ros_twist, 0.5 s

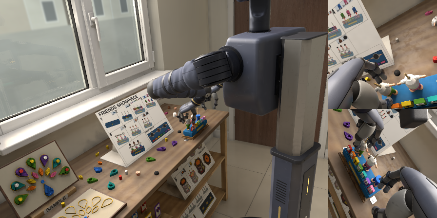R 500 -200 862, 0 0 -100, 64 77 0, 37, tips 15 21 124, 24 73 125, 6 73 125, -10 40 66, -21 40 59. L 503 -26 833, 6 -6 -100, -84 -54 -1, 37, tips 15 -21 124, 24 -73 125, 7 -73 125, -10 -41 62, -22 -40 55. Base. Camera -518 847 1443, 76 -54 -36, -60 -79 -10

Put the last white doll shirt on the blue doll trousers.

right_twist: {linear: {x: 0.000, y: 0.000, z: 0.000}, angular: {x: 0.00, y: 0.00, z: 0.00}}
right_gripper: {position: 0.037}
right_thumb: {thumb_x: 0.000, thumb_y: 0.000, thumb_z: 0.000}
right_index: {index_x: 0.000, index_y: 0.000, index_z: 0.000}
right_middle: {middle_x: 0.000, middle_y: 0.000, middle_z: 0.000}
right_ring: {ring_x: 0.000, ring_y: 0.000, ring_z: 0.000}
right_little: {little_x: 0.000, little_y: 0.000, little_z: 0.000}
left_twist: {linear: {x: 0.000, y: 0.025, z: 0.128}, angular: {x: 0.04, y: 0.02, z: 0.00}}
left_gripper: {position: 0.038}
left_thumb: {thumb_x: 0.000, thumb_y: 0.000, thumb_z: 0.000}
left_index: {index_x: 0.000, index_y: 0.000, index_z: 0.000}
left_middle: {middle_x: 0.000, middle_y: 0.000, middle_z: 0.000}
left_ring: {ring_x: 0.000, ring_y: 0.000, ring_z: 0.005}
left_little: {little_x: 0.001, little_y: 0.001, little_z: 0.004}
cmd_vel: {linear: {x: 0.000, y: 0.000}, angular: {z: 0.000}}
